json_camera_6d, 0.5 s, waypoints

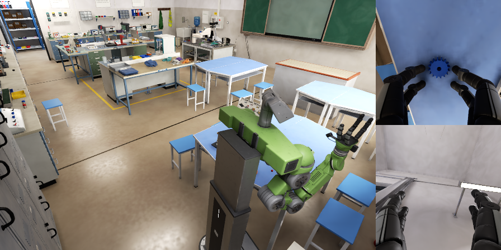R 748 -7 930, -4 -79 -61, -89 31 -34, 126, tips 18 -74 147, 18 74 147, -18 74 147, -18 -74 147. L 877 422 1671, 0 86 51, -51 -44 74, 52, tips 18 34 146, 18 -34 147, -18 -34 147, -18 34 146. Base. Camera 1233, 0 -86 -51
{"right": {"position": [0.748, -0.007, 0.930], "rotation": [-0.462, -0.523, 0.716, -0.886, 0.310, -0.345], "gripper": 0.126, "thumb": [0.018, -0.074, 0.147], "index": [0.018, 0.074, 0.147], "middle": [-0.018, 0.074, 0.147], "ring": [-0.018, -0.074, 0.147]}, "left": {"position": [0.877, 0.422, 1.671], "rotation": [-0.858, 0.260, -0.442, -0.513, -0.442, 0.736], "gripper": 0.052, "thumb": [0.018, 0.034, 0.146], "index": [0.018, -0.034, 0.147], "middle": [-0.018, -0.034, 0.147], "ring": [-0.018, 0.034, 0.146]}, "base": [0.000, 0.000, 0.000]}

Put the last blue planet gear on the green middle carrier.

{"right": {"position": [0.748, -0.007, 0.931], "rotation": [-0.462, -0.523, 0.716, -0.886, 0.310, -0.345], "gripper": 0.126, "thumb": [0.018, -0.074, 0.147], "index": [0.018, 0.074, 0.147], "middle": [-0.018, 0.074, 0.147], "ring": [-0.018, -0.074, 0.147]}, "left": {"position": [0.877, 0.422, 1.672], "rotation": [-0.858, 0.259, -0.443, -0.513, -0.444, 0.734], "gripper": 0.031, "thumb": [0.018, 0.022, 0.146], "index": [0.018, -0.022, 0.147], "middle": [-0.018, -0.022, 0.147], "ring": [-0.018, 0.022, 0.146]}, "base": [0.000, 0.000, 0.000]}
